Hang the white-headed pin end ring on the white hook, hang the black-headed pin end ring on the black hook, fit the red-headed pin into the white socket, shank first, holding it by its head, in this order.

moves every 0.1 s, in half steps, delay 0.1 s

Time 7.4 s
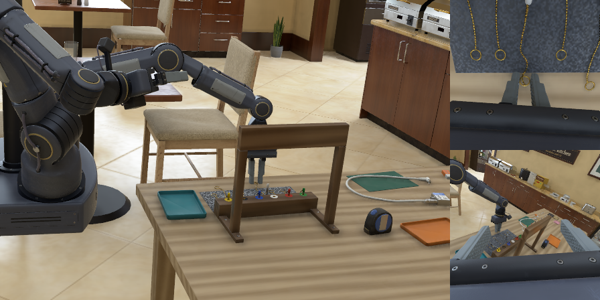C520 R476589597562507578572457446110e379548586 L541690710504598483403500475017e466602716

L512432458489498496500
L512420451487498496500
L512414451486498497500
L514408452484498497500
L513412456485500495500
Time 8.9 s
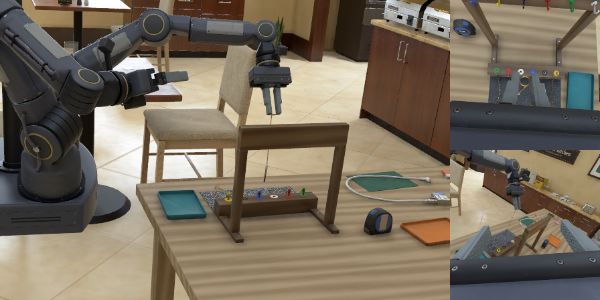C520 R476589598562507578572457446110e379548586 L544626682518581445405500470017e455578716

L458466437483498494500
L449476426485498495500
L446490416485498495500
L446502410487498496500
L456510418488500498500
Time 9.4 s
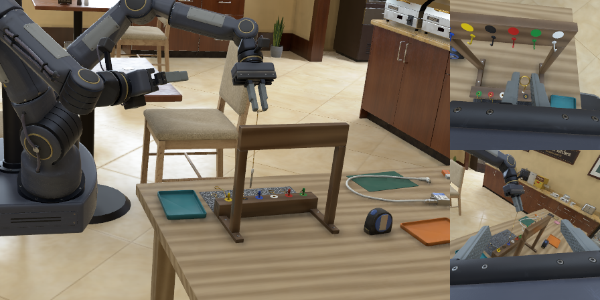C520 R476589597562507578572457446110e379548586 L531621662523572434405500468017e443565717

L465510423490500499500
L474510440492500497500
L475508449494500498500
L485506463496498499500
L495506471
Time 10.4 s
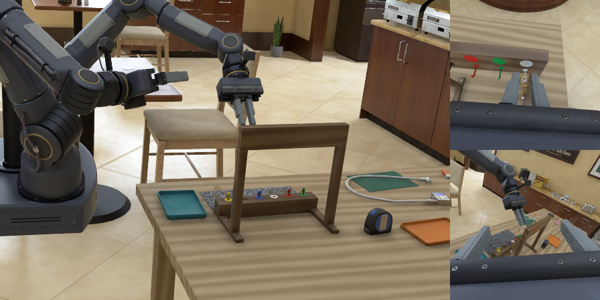C520 R476589597562507578572457446110e379548586 L525625643524567430406499467017e442563714

hold
hold
hold
hold
hold
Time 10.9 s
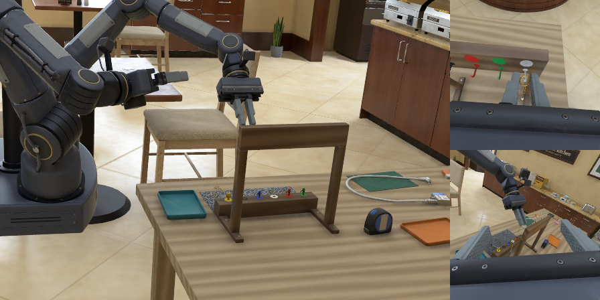C520 R476589597562507578572457446110e379548586 L525625643524567430406499467017e442563714

hold
hold
hold
hold
hold
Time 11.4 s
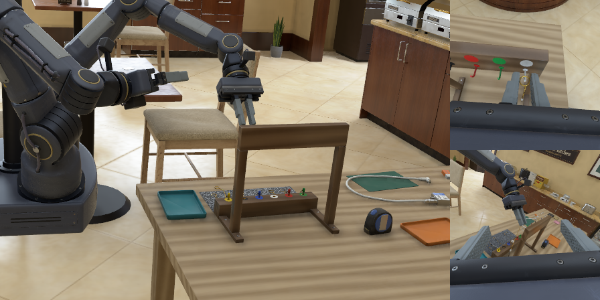C520 R476589597562507578572457446110e379548586 L525625643524567430406499467017e442563714

hold
hold
hold
hold
hold
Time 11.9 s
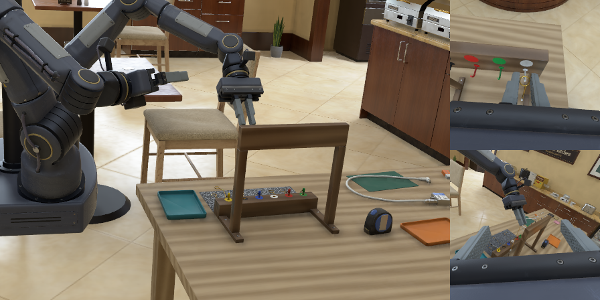C520 R476589597562507578572457446110e379548586 L525625643524567430406499467017e442563714

hold
hold
hold
L497506497
L498514493
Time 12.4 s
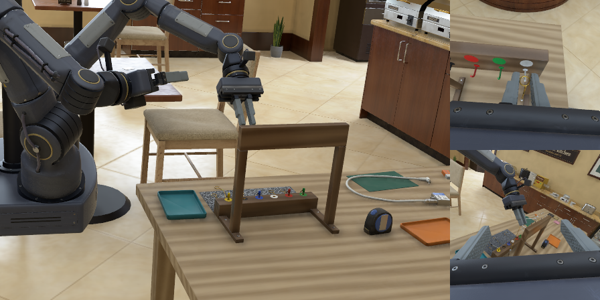C520 R476589597562507578572457446110e379548586 L525626643524567430406499467017e442563714

L498516493
L497514495
L499514497
L499512496501500498500
L500508494
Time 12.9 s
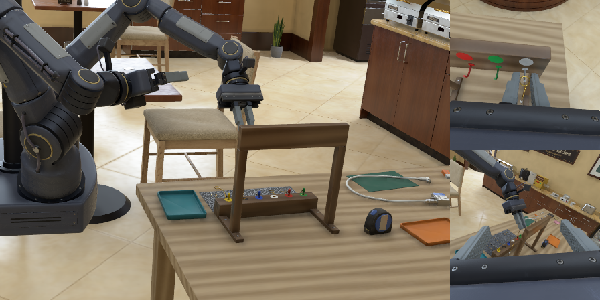C520 R476589597562507578572457446110e379548586 L526630642524567430406500467017e444565714

L498506493
L499502496
hold
hold
hold
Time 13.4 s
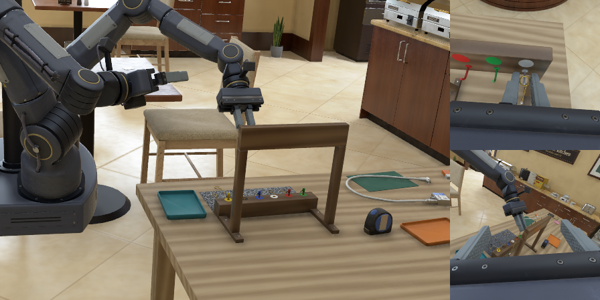C520 R476589597562507578572457446110e379548586 L526631640525567430406500467017e445565713

hold
hold
hold
L497498501500500500513
hold
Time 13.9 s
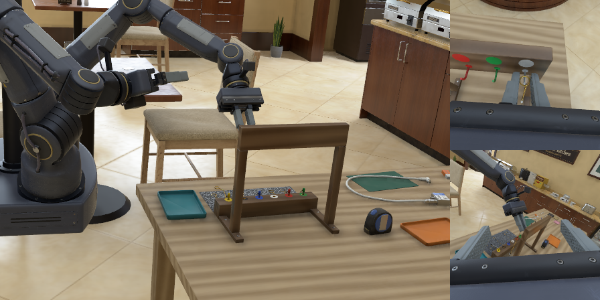C520 R476589597562507578572457446110e379548586 L526631640525567430406500467017e445565713

hold
hold
hold
hold
hold
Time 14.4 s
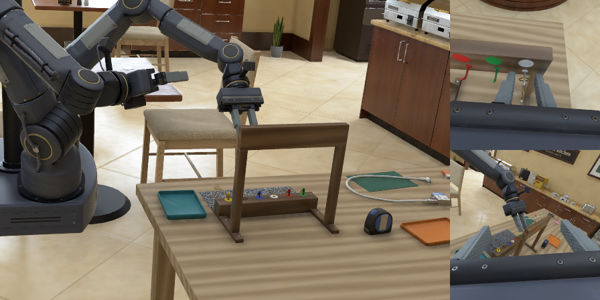C520 R476589597562507578572457446110e379548586 L526631640525567430406500467030e445565713

hold
hold
L492484518
L486472535
L480484559505498504500
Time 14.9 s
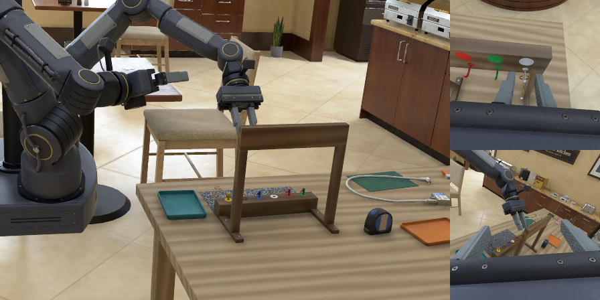C520 R476589597562507578572457446110e379548586 L525628644525567430406500467030e442563715

L477510575513494506500
L478540583520490511500e479484506
L478562583523490512500e488490498
L481574582525490513500
L482574585525488513500
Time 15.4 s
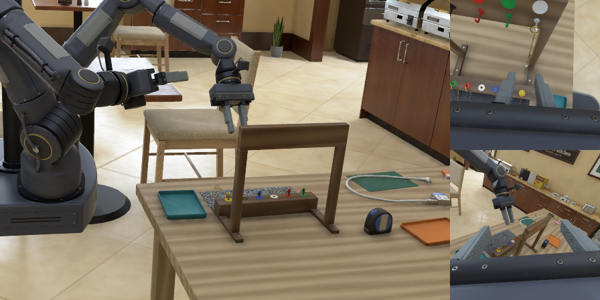C520 R476589597562507578572457446110e379548586 L520640665523580445409498459030e438560717

L481574582525488515500
L480574584525488515500
L481572582525488513500
L480572584525488513503
L479572582525488513500
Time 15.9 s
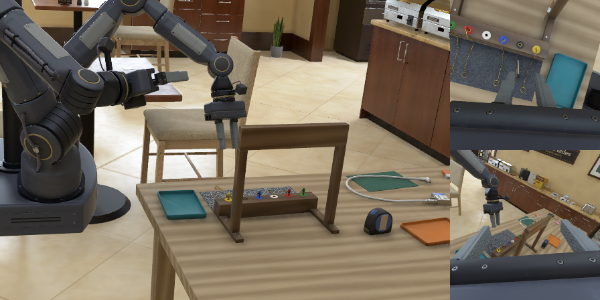C520 R476589597562507578572457446110e379548586 L516658685518592464414497450030e440562717

L478574583525488513500
L482574572521490511500
L485578563520490511500e536530481
L492582544516492508500
L498580525511496504500
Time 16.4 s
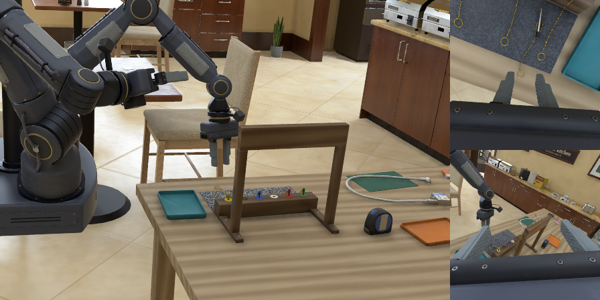C520 R476589598562507578572457446110e379548586 L512681705509599486420499440033e449570713

L501568511
L502548501
L499522497
L498506499
hold
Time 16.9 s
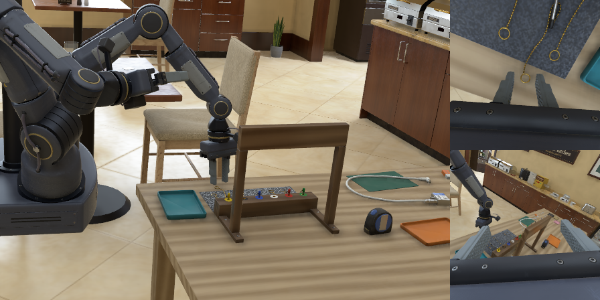C520 R476589597562507578572457446110e379548586 L512692706509599488420500440033e454576712

hold
L496510499
L496520499502500501500
L496522499
L500516500
L498510499
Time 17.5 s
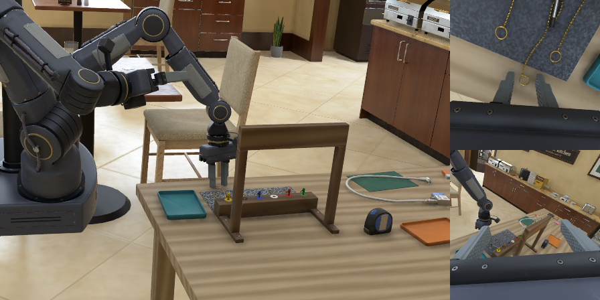C520 R476589597562507578572457446110e379548586 L512696706508599489420500440033e456579712

hold
hold
L498502499500500500483
hold
hold
hold
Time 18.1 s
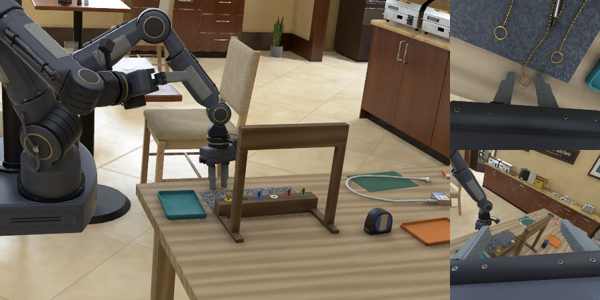C520 R476589597562507578572457446110e379548586 L512697706508599489420500440019e456579712

L499502502
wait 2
L502490494496500499493
L505478485495500496500
L508464477494500494500
L508452469493502496504
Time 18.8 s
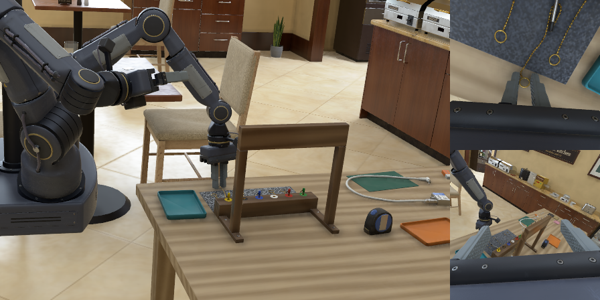C520 R476589598562507578572457446110e379548586 L513694703510599487420500440017e455577712

L511440461489502494500
L515430455488502492500
L517418451486502491500
L517410449484504490500
L516408453484504490500e468466502
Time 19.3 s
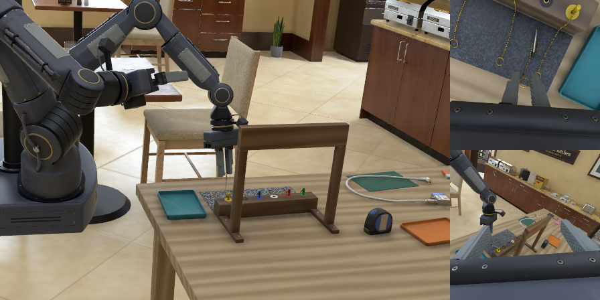C520 R476589597562507578572457446110e379548586 L517676692516596476419499441017e447568713

L514408458484504490500
L512406464485504489500
L509406473485502489500
L506406481484502490500
L504408487484504490500
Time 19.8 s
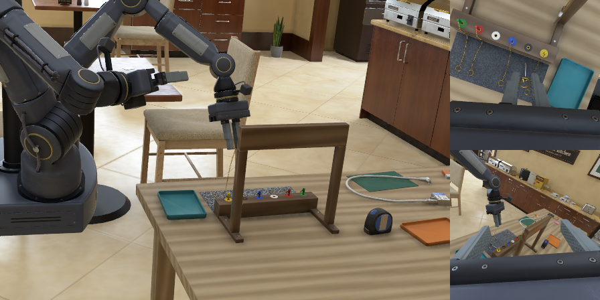C520 R476589597562507578572457446110e379548586 L520653683523590464417499444017e440561715

L506408487482504490500
L513410487482504490500
L527422484483504488500
L540436475483504488500
L550452470482502490500
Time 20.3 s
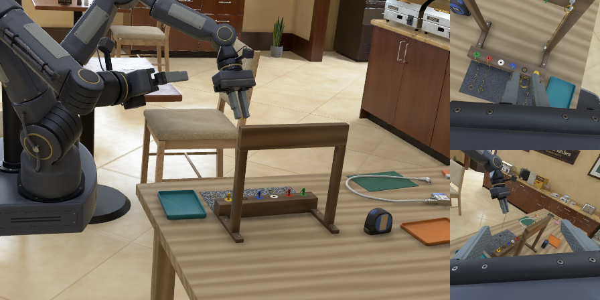C520 R476589598562507578572457446110e379548586 L526628678531580449415499447017e434558720

L560458465483502488500
L572474455483504488500
L584488446483504488500
L580502445484502490500
L567510446488502492500
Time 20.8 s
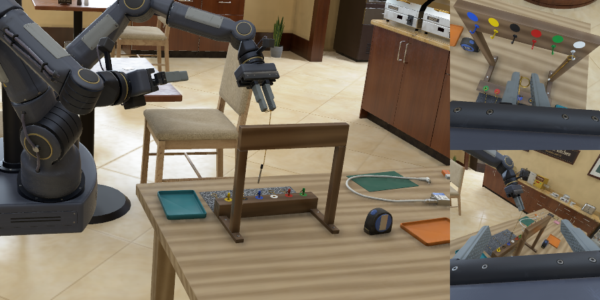C520 R476589597562507578572457446110e379548586 L545621666536568436413499450017e449570716

L556510453490500492500
L546508463492500493500
L531508470
L518508477499500497500
L506504487
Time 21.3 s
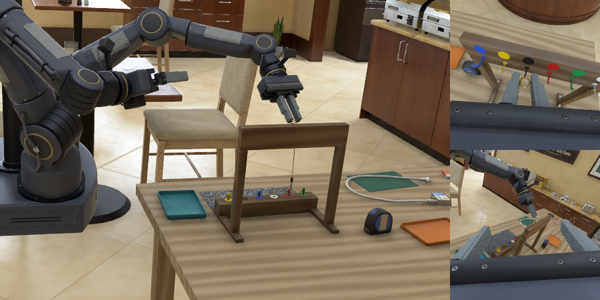C520 R476589597562507578572457446110e379548586 L557624656538562431413499451017e458582709

L501500496
hold
hold
hold
hold
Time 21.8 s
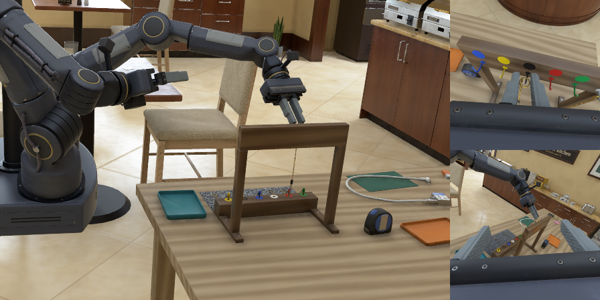C520 R476589597562507578572457446110e379548586 L558625654538562431413500451017e459582709

hold
hold
hold
hold
hold
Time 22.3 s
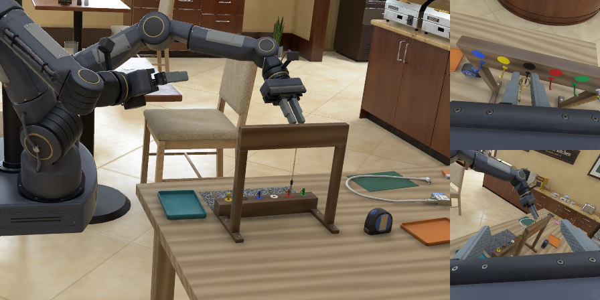C520 R476589597562507578572457446110e379548586 L558625655538562431413500451017e459582709

hold
hold
hold
hold
hold
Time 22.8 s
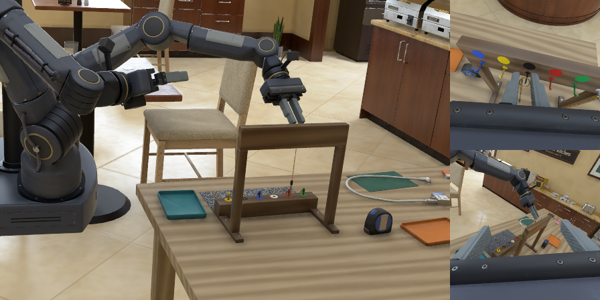C520 R476589597562507578572457446110e379548586 L558625655538562431413500451017e459582709

hold
L497510497
L496520492
L498522493
L499518496
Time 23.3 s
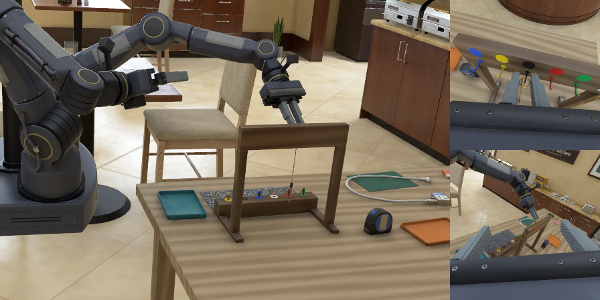C520 R476589597562507578572457446110e379548586 L558627654538562432413500451017e459583709

L500514494
L501510492
hold
hold
hold
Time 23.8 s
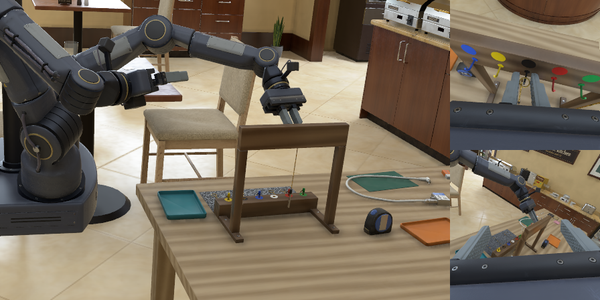C520 R476589597562507578572457446110e379548586 L559631652538562432413500451017e460584708

hold
hold
hold
hold
hold
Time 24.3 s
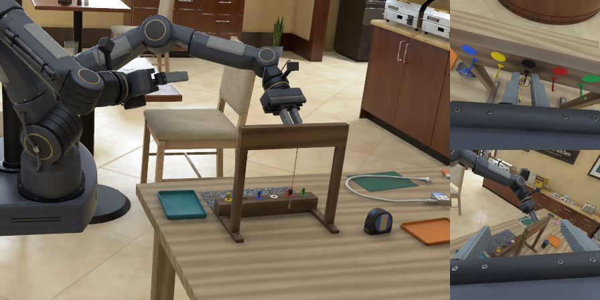C520 R476589597562507578572457446110e379548586 L559631652538562432413500451017e460584708

hold
hold
hold
L498498499498500499513
hold
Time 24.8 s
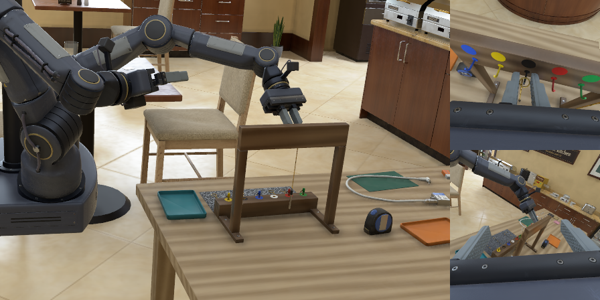C520 R476589597562507578572457446110e379548586 L559631652538562431413500451017e460584708

hold
hold
hold
hold
hold
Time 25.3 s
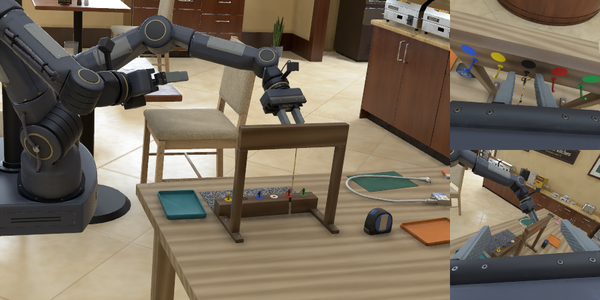C520 R476589597562507578572457446110e379548586 L559631652538561431413500451030e460584708

hold
L487484519e488482504
L478474539502498501500e478466516
L480490552506488506500e477466518
L489522558513478513500
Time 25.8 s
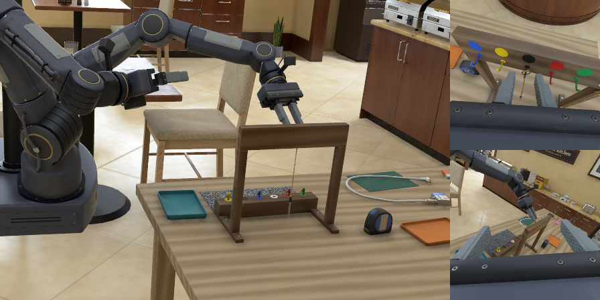C520 R476589597562507578572457446110e379548586 L556628658540564434415499448030e456579711

L498546550516472516500
L505558542515472518497
L506562538515470518500
L506564540518470516500
L506562540518470516500
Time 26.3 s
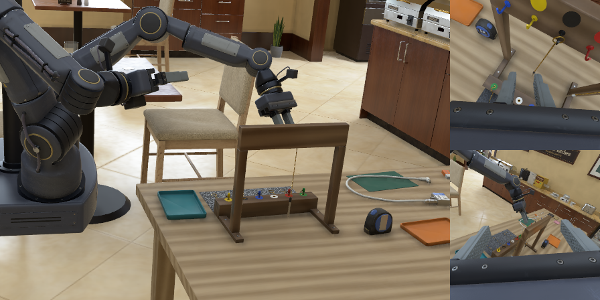C520 R476589597562507578572457446110e379548586 L557644670543578455432496427027e456578706

L505564542518470516500
L506574538517470518500
L509582530516472516500
L513592519513476513500
L515590507509484510500
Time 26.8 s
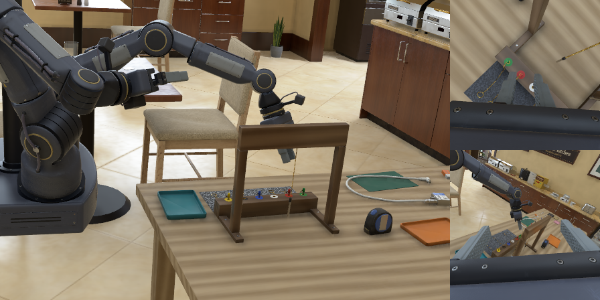C520 R476589597562507578572457446110e379548586 L560665679539589478453499412027e463588696

L514574496505492504500
L510550491
L504524493
L501506498
hold
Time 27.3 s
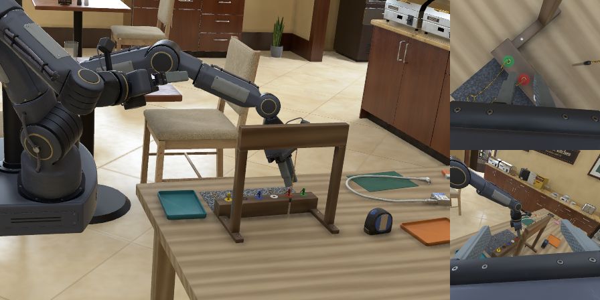C520 R476589597562507578572457446110e379548586 L563677677538591481457500410027e466598693

hold
hold
hold
hold
hold
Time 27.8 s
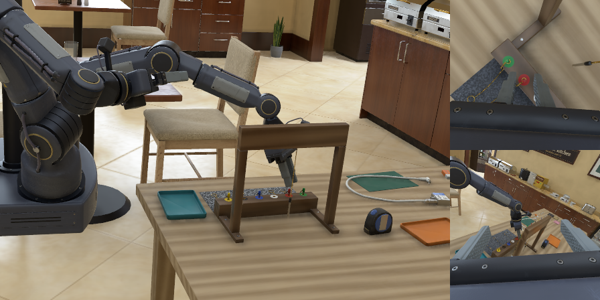C520 R476589597562507578572457446110e379548586 L563677677538590481457500410027e466598694

L495510503
L495522503
L497526501
L497522501
L497512501
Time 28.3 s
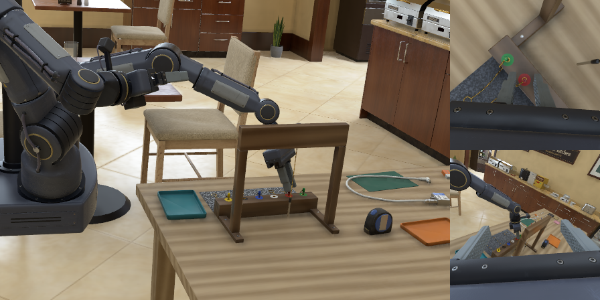C520 R476589597562507578572457446110e379548586 L563682677538591481457500410027e467600694

hold
hold
L498498499500500500473
hold
hold
L497496501
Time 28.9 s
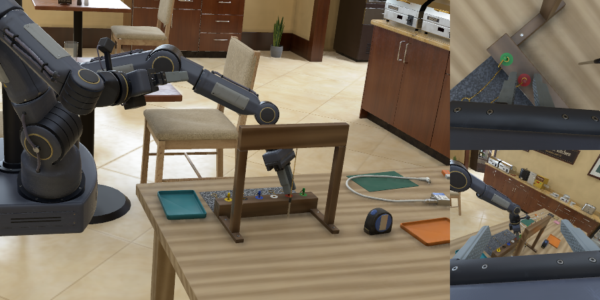C520 R476589597562507578572457446110e379548586 L563683677538591481457500410017e467601694

hold
hold
hold
hold
L497478501
L497458501
